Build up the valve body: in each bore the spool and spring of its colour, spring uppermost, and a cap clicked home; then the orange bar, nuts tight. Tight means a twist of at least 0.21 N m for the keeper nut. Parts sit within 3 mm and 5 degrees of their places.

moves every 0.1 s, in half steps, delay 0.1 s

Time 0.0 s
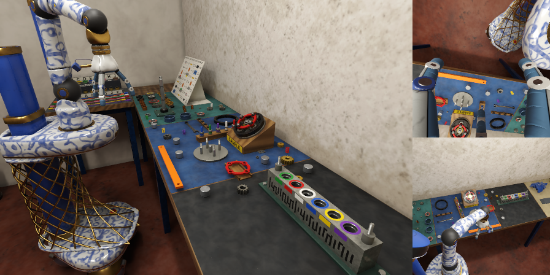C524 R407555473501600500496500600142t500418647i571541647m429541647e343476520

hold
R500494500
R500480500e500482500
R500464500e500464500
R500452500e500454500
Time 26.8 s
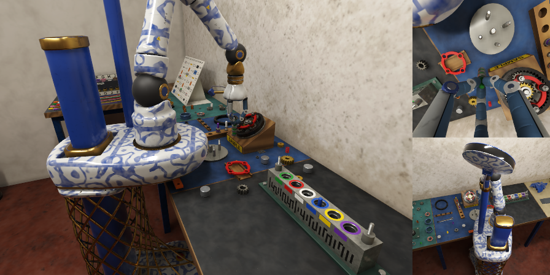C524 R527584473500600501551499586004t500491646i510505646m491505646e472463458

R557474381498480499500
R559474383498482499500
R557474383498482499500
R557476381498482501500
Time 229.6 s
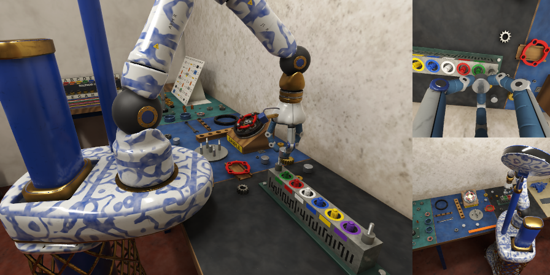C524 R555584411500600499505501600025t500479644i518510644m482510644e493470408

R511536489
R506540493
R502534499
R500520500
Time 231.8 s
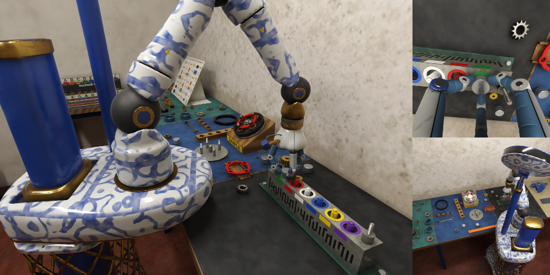C524 R557603411501600500505500600025t500479644i518510642m483510642e505479412

R500506500
R500502500
R500502500
hold
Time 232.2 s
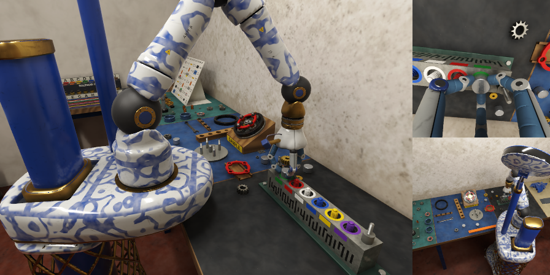C524 R557602411501600500505500600025t500478644i518509643m483510643e504478413

hold
R500502500t500526485i468482477m531482477
R500500500t500521490i474486484m526485484
R500496500t500515494i480489490m519489490
R500494500t500509497i487493495m512493495
R501492498t500505498i492496497m508496497
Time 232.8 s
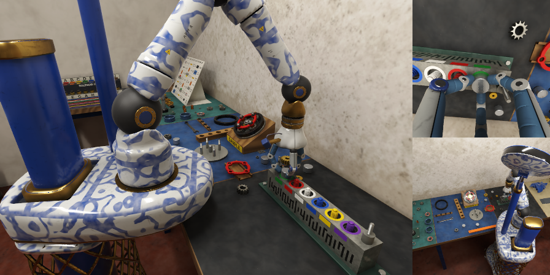C524 R557602411500600500505500600027t500477645i519510644m482510644e504478413

R501490498t500504499i494498498m506497498
Rt500503499i496498498m504498498
R500492500t500502499i496498498m503498498
R500494500t500501500i497498499m503499499
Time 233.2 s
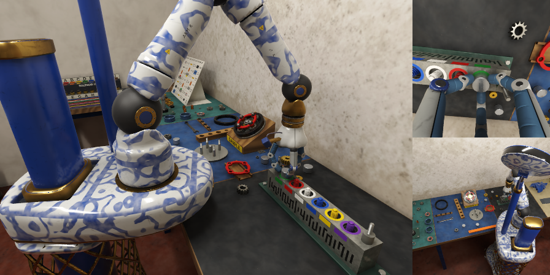C524 R557601411500600500505500600029t500477645i520511645m481511645e504478412

Rt500500499i497499499m502499499
Rt500500499i498499499m501500499
Rt500501500i499500500m501500500
R500496500t500500501i501500500m499500500
Rt500499500i501501500m499500500
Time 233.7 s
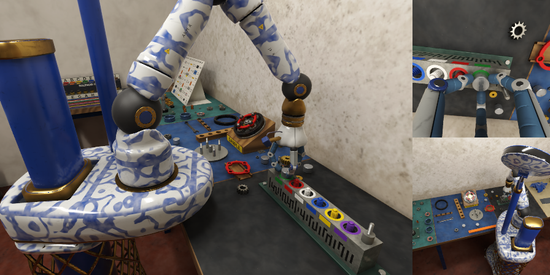C524 R557600411501600500505500600031t500476645i520511646m480511645e503478412

R500492500
R500476500
R498456501t500498500i502501500m498502500
R489442511t500496501i504502501m496503501
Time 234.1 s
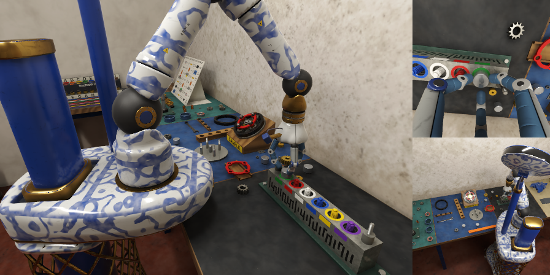C524 R557595411501600500505500600033t500474645i521512646m479511645e500475411

R480442521499498502500t500496501i504503501m495503501
R476462527t500497501i504502501
R476482527m497502501
R473496530500500500500
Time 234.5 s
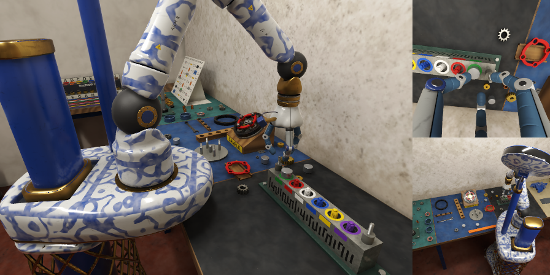C524 R553587416500600499504501600043t500470646i526514646m475514646e493471410

R463500538t500499500i501501500
R445506558
R427508578500498500500
R418514589
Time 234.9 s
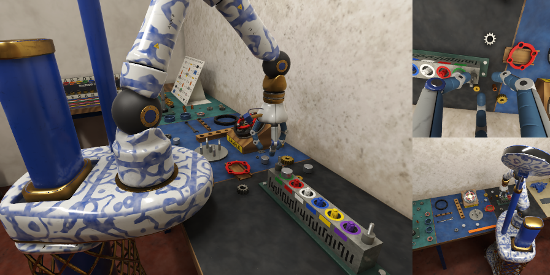C524 R542588428501600499503501600045t500470646i526515647m474515647e486469413

R413518592
R413520592e461502537
R413520592502498501500
R413522592
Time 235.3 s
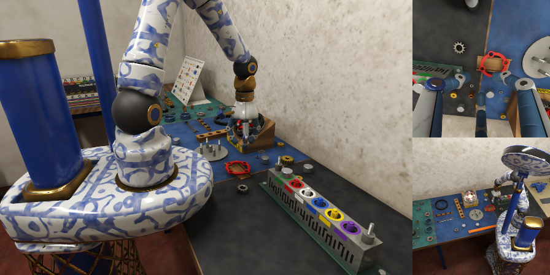C524 R526592445501600499503501600045t500470646i527515647m474515647e480468418

R412524594
R413524592499498502500
R413522592
R413522592502498501500
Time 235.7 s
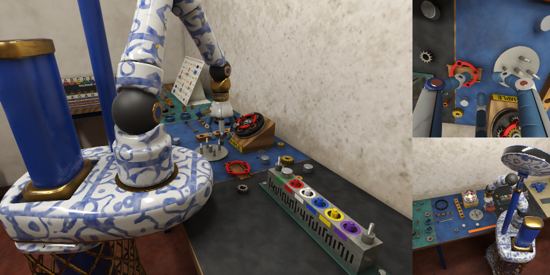C524 R505597467500600499501501600045t500470646i527515647m474515647e471472430

R415522593502498501500
R415522593502498501500e455532552
R412524594
R413524592502498501500
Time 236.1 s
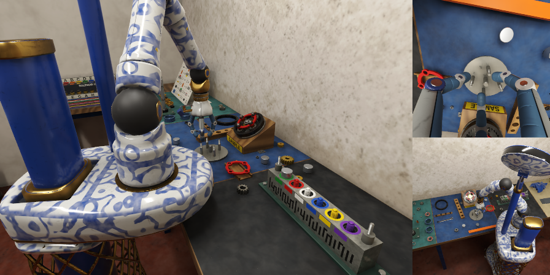C524 R487602487501600499500501600045t500470646i527515647m474515647e461479441

R415524593
R415522593502498501500
R416522589
R427520578502498501500
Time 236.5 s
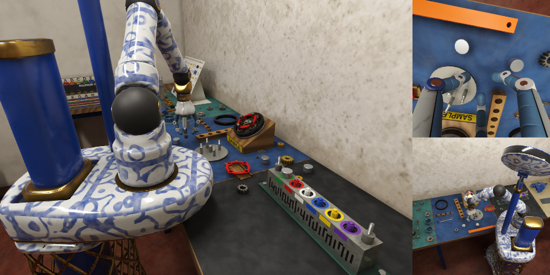C524 R469607506501600499499501600045t500469646i527515647m474515647e452489450

R443516565
R460510547
R473508530
R486504515
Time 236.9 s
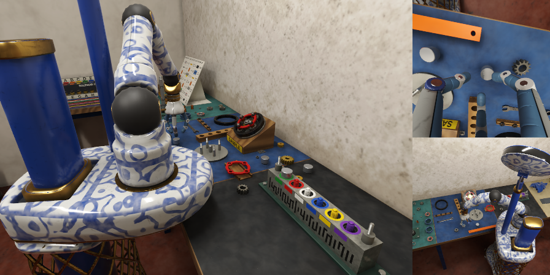C524 R460609516501600499499501600045t500470646i527515647m474515647e448495455

hold
hold
hold
hold
